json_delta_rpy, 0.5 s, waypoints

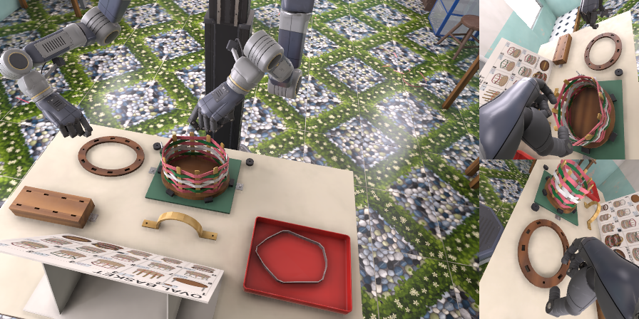R 377 -367 76, 1 0 -100, 31 95 1, 27, tips 16 18 108, 16 76 108, 6 43 75, -10 40 66, -21 39 60. L 393 49 212, 0 0 -100, -58 82 0, 26, tips 17 -18 107, 16 -76 108, 6 -43 74, -9 -40 66, -22 -39 60. Base. Camera 977 170 813, -63 -5 -77, -16 98 7

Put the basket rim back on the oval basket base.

{"right": {"position": {"x": -0.3, "y": -0.6, "z": -26.5}, "rotation": {"roll": -0.1, "pitch": 0.0, "yaw": 0.0}, "grip": 0.25, "thumb": {"thumb_x": -0.1, "thumb_y": 2.8, "thumb_z": -2.0}, "index": {"index_x": 0.3, "index_y": -3.2, "index_z": -1.1}, "middle": {"middle_x": 0.0, "middle_y": 0.0, "middle_z": 0.3}, "ring": {"ring_x": 0.0, "ring_y": -1.0, "ring_z": 0.0}, "little": {"little_x": -0.2, "little_y": 0.2, "little_z": 0.1}}, "left": {"position": {"x": -23.4, "y": -118.1, "z": -7.8}, "rotation": {"roll": -0.2, "pitch": 0.1, "yaw": -15.7}, "grip": 0.25, "thumb": {"thumb_x": -0.3, "thumb_y": -1.7, "thumb_z": -0.1}, "index": {"index_x": 0.2, "index_y": 1.4, "index_z": -0.1}, "middle": {"middle_x": 0.0, "middle_y": 0.0, "middle_z": 0.6}, "ring": {"ring_x": -1.0, "ring_y": 0.0, "ring_z": 0.0}, "little": {"little_x": 1.0, "little_y": 0.0, "little_z": 0.0}}}
